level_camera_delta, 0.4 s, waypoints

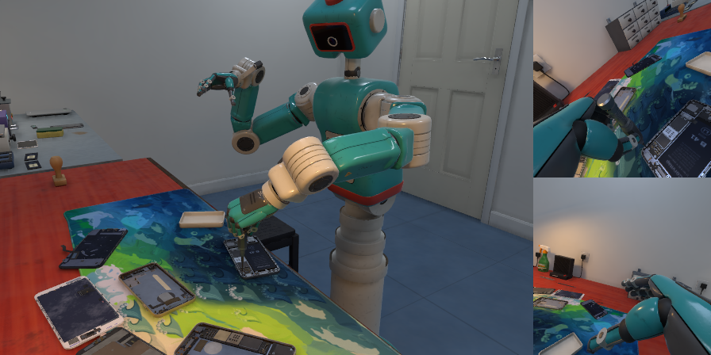R -112 110 933, -4 60 -80, -86 -43 -28, 63, tips 10 -8 81, 14 69 82, 3 70 83, -8 70 80, -19 69 68. L -41 275 565, -14 91 39, 98 6 20, 6, tips 10 -19 82, 11 -39 83, 4 -30 43, -6 -28 37, -14 -27 35. Camera 1108, 0 31 95, 100 1 0

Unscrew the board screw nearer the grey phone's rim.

R500500500500500500500 L501500503501500500494t501491497i502510497r500500500l500500500
